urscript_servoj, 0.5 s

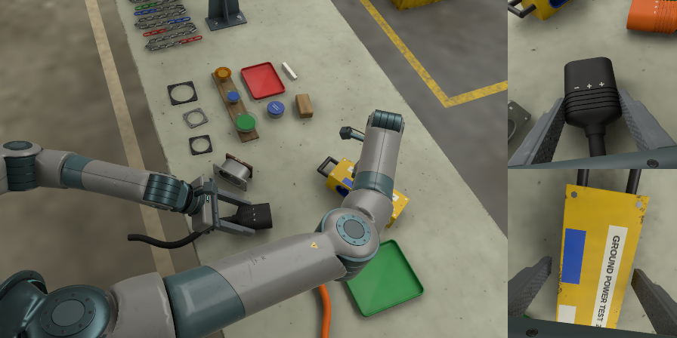R joints 68 55 -75 50 77 -82 -69, 643 -665 33, -4 -8 -100, 89 -45 0, 108. L joints 54 -8 -88 85 33 -51 -151, 493 -374 27, 25 -69 -69, -94 -34 0, 69. Torso joints 783. Camera 19 -479 1032, 53 10 -84, 22 -97 2
servoj([1.1927, 0.9650, -1.3009, 0.8728, 1.3512, -1.4311, -1.2003]) # right
rq_move(39) # right
servoj([0.9508, -0.1480, -1.5426, 1.4913, 0.5847, -0.8852, -2.6385]) # left
rq_move(117) # left
set_torso([0.783])

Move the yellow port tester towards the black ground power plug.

servoj([1.1913, 0.9714, -1.3002, 0.8837, 1.3511, -1.4319, -1.1955]) # right
servoj([0.9487, -0.1466, -1.5417, 1.4944, 0.5775, -0.8841, -2.6353]) # left
rq_move(137) # left
